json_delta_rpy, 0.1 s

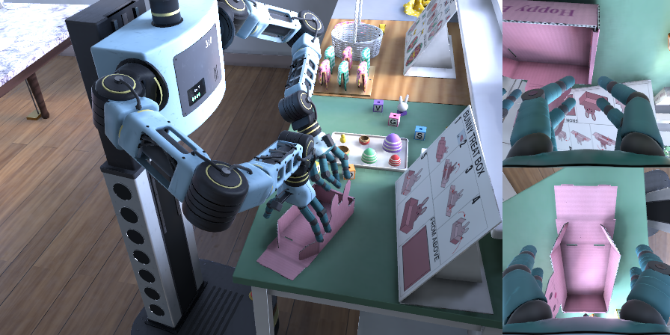R 356 -49 818, 0 0 -100, -97 24 0, 112, tips 19 -75 126, 19 75 126, -19 75 126, -19 -75 126. L 408 119 834, 56 -20 -80, 24 97 -7, 31, tips 19 24 131, 19 -24 131, -19 -24 131, -19 24 131. Base. Camera 647 -873 1648, -35 72 -60, 92 39 -7

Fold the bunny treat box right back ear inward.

{"right": {"thumb": {"thumb_x": 0.0, "thumb_y": 1.5, "thumb_z": 0.2}, "middle": {"middle_x": 0.0, "middle_y": -0.9, "middle_z": 0.2}}, "left": {"position": {"x": -0.1, "y": 0.4, "z": -0.2}, "grip": 0.29}}
